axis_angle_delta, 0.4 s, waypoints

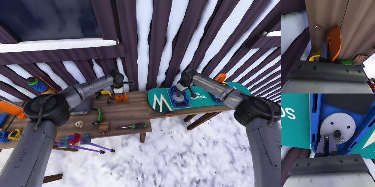R 626 -356 65, -1 1 -100, -41 91 1, 10. L 648 95 85, 0 0 -100, -100 5 0, 9. Base. Head -6 55. Camera 232 -8 662, 57 -6 -82, -11 -99 0

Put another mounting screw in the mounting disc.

right position: 0.1 -0.2 0.3; rotation: 0.00 0.00 -1.00 18.7; gripper: 0.0
left position: 0.0 0.0 0.0; gripper: 0.0
base: 0.0 0.0 0.0
